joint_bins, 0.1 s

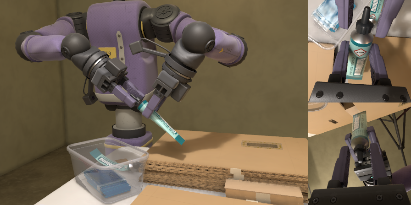R joints 80 5 -85 78 -86 42 -14, 371 188 184, -1 78 -62, -98 13 18, 27. L joints 47 61 -35 90 100 -88 -71, 370 227 160, 0 -56 -83, -100 0 0, 28. Torso joints 327. Camera 957 448 284, -93 -34 -17, -34 94 -2

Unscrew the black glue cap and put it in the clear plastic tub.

129 128 127 127 130 128 167 103 128 128 128 128 128 128 128 95 128
